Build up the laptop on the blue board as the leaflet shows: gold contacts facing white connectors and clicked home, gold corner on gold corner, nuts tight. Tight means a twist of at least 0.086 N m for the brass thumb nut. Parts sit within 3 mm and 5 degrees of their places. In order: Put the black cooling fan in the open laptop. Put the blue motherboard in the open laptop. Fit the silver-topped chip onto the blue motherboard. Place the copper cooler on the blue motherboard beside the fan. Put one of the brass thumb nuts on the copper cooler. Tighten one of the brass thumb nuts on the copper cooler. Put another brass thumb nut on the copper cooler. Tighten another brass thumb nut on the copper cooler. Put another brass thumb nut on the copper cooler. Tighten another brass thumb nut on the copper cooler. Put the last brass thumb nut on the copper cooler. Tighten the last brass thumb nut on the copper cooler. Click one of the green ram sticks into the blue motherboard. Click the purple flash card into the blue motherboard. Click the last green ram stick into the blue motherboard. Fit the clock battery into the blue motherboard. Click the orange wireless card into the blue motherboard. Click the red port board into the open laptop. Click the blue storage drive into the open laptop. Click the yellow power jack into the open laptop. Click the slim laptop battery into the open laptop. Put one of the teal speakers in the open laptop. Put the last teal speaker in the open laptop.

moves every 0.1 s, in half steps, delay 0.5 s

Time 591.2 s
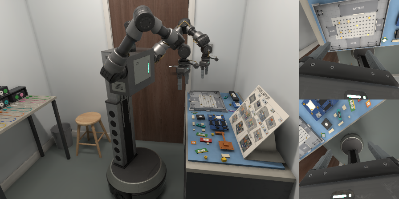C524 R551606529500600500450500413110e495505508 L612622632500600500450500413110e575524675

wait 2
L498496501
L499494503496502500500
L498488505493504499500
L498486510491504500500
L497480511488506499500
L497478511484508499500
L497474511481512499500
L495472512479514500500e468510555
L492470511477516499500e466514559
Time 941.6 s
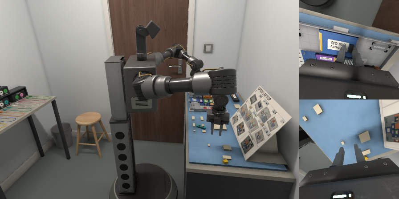C524 R588657470500600500593500463031e568562418 L594671633501600505517495598022e558573670

R500504486500472500500
R503506476500454500500
R503508468500440500500
R505508462500428500500 L498498496
R505510458500420500500e479500474 L498492496
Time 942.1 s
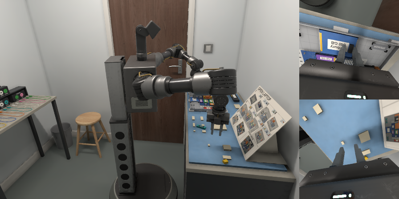C524 R588657470500600500594500465031e568562418 L594671633501600505517495598021e558573670

R505510456500416500500e479498476 L498478496
R503508456500416500500e479500476 L500462494500496500500
R503508456500416500500e479502474 L504446482500482500500
R503510456500414498500 L509436466500466502500
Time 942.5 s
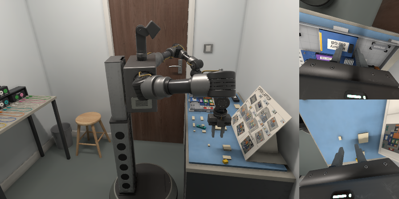C524 R589658465500600500600500496034e566563415 L594671633501600505517495598037e558573670

R505510454500414498500 L515430448498448502500e523448464
R505510456500414500500 L517426434498434500500e527438453
R505510456498416500500 L520420426498424500500e527432445
R505510456498416500500 L520418422498420500500e525430439
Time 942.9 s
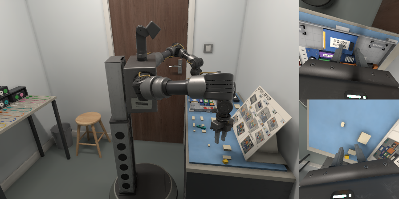C524 R590660455500600500583500556034e561564408 L594664631501600505512495599037e558570669

R503508458500420498500e479520474 L524418423498418500500e521436438
R503510462500426500500 L522418420498418498500e517432434
R503514468500440500500 L522420422498418498500e513438436
R502514478500456500500 L522418420498418498500e510434432
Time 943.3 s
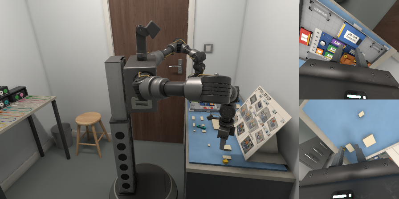C524 R590662446500600500537500593034e557565404 L598650619499600504471496596037e563559661

R500514488500474500500 L524418423498416498500e506438428
R500510496 L524418423498418498500e500436424
R500506500 L522420422498420498500e498442424
L520422424500424498500e498450426
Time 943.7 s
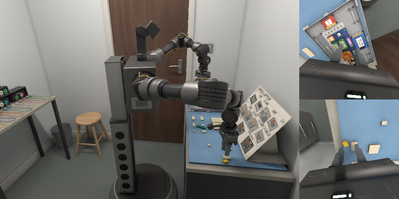C524 R591664439500600500488500599034e554567400 L602633604499600502424498565037e566545648

L517432436500432498500e496456430
L515444446500442498500e493464440
L513458460500456500500e495474452
L509468470500468500500e497486466
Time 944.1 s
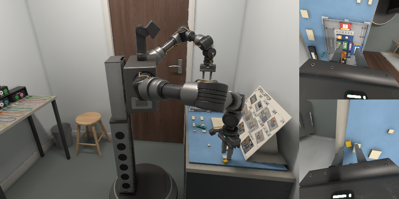C524 R591666437500600500477500597034e553568399 L606619590499600500402499521037e567536637

L506480482500480500500e496490480
R500500500 L504490490500490498500e494490488
L502496498500496500500e494492496
hold
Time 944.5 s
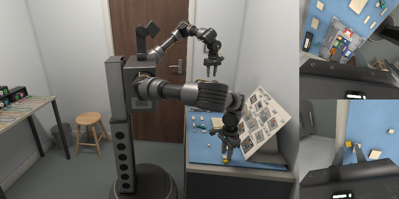C524 R591667437500600500477500597034e553568399 L609606577501600500403501477037e566526623

hold
hold
R500518498
R498534498500502498500e500532494
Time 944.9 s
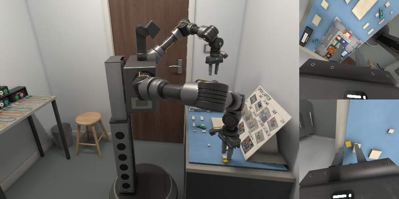C524 R591667437500600500477500597034e553568399 L611602574501600501406501465037e565524618

R498540498e500540494
R498534498e500534494
R500520498e500520496
R500510500
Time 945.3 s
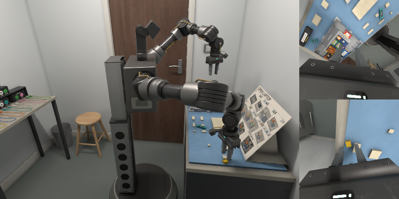C524 R591667437500600500477500597034e553568399 L611602574500600500406501465037e565523617

R500504500500502500500
hold
R500500500
hold
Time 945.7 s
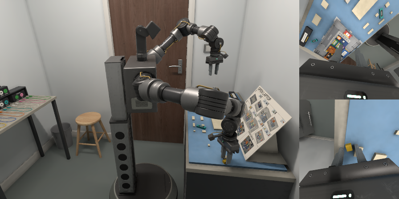C524 R591674437500600500478500598034e554575398 L611602574500600501406501465037e565523617

hold
hold
R500500500500500500478
hold
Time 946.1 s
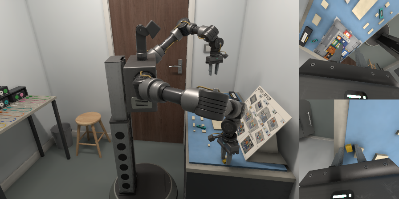C524 R591675437500600500479500598034e554576398 L611602574500600501406501465037e565523617

hold
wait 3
R498498500500500500494
hold
hold
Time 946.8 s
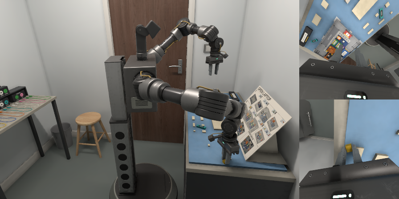C524 R591675437500600500479500598017e554576398 L611602574500600501406501465037e565523617

hold
R500496504
R500488506
R500474504
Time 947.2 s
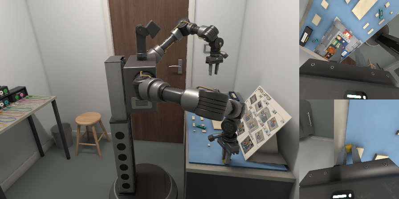C524 R591675437500600500479500598017e554576398 L611602574500600501406501465037e565523617

R502460502500498500500
R504448508500494500500
R510446516500490500500
R517456530500482500500
R525470541500476502500
R527486543500474502500
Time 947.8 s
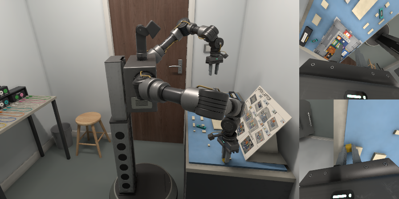C524 R591672437500600500479500598017e554575398 L611602574500600501406500465037e565523617

R525494537500478500500
R515500524500484500500
R508500514500492498500
hold
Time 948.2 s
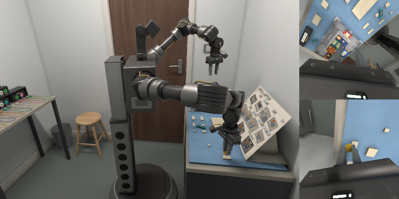C524 R593662441500600500470500595017e556569402 L610602574500600501406501465037e565523617

R500500502500498500500
hold
hold
hold
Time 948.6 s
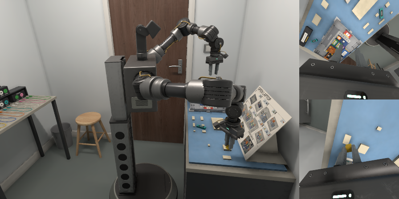C524 R598661447500600500458500591017e560568406 L611602574500600501406500465037e565523617

B500500502
B500500507
B500500515
B500500523
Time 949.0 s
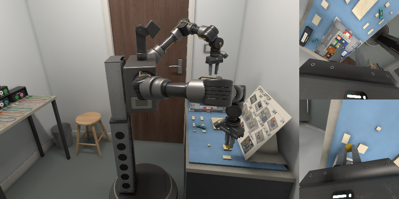C524 R598661448500600500456500590017e561568407 L611602574500600501406501465037e565523617

L500500504 B500500531
B500500539
R502498502 L498500504 B500500546
B500500552
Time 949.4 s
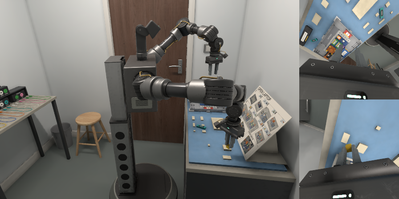C524 R600661450500600500455500589017e563568408 L610602576500600501407501463037e563523619

R499500504 B500500558
B500500564
R500500502 B500500570
Re499494502 B500500575
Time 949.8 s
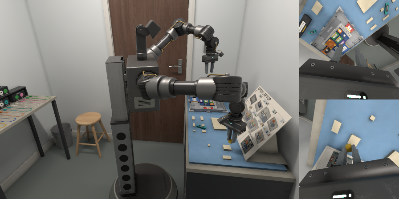C524 R608661464500600500445500584017e576568418 L605602591500600501412501453037e554523628

R499498502 B500500579
L497500503 B500500581
B500500584
B500500587
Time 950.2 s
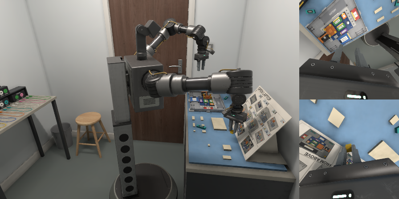C524 R617661485500600500433500574017e590568432 L595602610500600501420501440037e541523637

B500500588
B500500588
B500500589
B500500587
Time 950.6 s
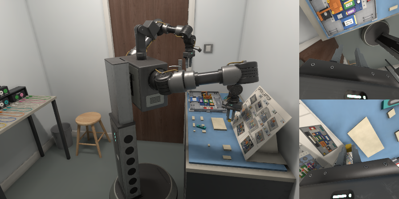C524 R625661519500600500418500557017e610567460 L575602635500600501435500424037e517523649

B500500587
B500500583
B500500581
B500500576
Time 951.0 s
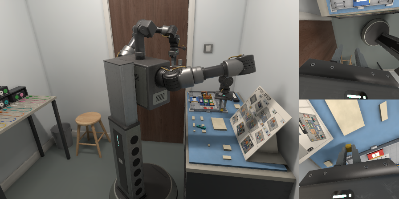C524 R624661561500600500405500532017e627567506 L543602659500600501459500409037e480523657

B500500572
L502498499 B500500567
B500500561
B500500556
